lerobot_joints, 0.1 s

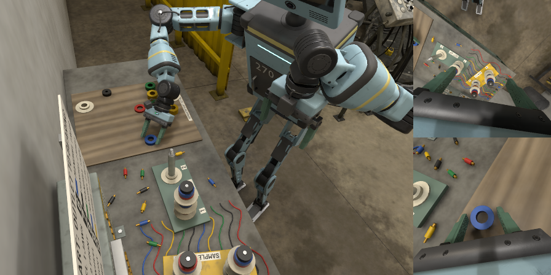R joints 109 48 -119 108 -148 40 76, 564 -219 848, 62 19 -76, 29 -96 -1, 62. L joints 141 39 -87 78 -71 116 -136, 506 268 1259, 0 0 -100, 0 100 0, 110. Torso joints 450. Base. Camera 1015 463 1755, -51 -44 -74, -72 69 9
{"right_j1.pos": 108.6, "right_j2.pos": 48.2, "right_j3.pos": -119.2, "right_j4.pos": 107.5, "right_j5.pos": -147.9, "right_j6.pos": 40.0, "right_j7.pos": 76.5, "right_grip.pos": 57, "left_j1.pos": 140.7, "left_j2.pos": 38.9, "left_j3.pos": -86.5, "left_j4.pos": 77.8, "left_j5.pos": -70.8, "left_j6.pos": 115.5, "left_j7.pos": -136.0, "left_grip.pos": 100, "t1.pos": 450.5, "forward.pos": 0.0, "left.pos": 0.0, "turn_left.pos": 0.0}

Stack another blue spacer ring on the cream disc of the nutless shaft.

{"right_j1.pos": 108.4, "right_j2.pos": 48.1, "right_j3.pos": -118.9, "right_j4.pos": 107.6, "right_j5.pos": -148.0, "right_j6.pos": 40.5, "right_j7.pos": 77.0, "right_grip.pos": 20, "left_j1.pos": 140.7, "left_j2.pos": 38.9, "left_j3.pos": -86.5, "left_j4.pos": 77.8, "left_j5.pos": -70.8, "left_j6.pos": 115.5, "left_j7.pos": -136.0, "left_grip.pos": 100, "t1.pos": 450.5, "forward.pos": 0.0, "left.pos": 0.1, "turn_left.pos": 0.0}
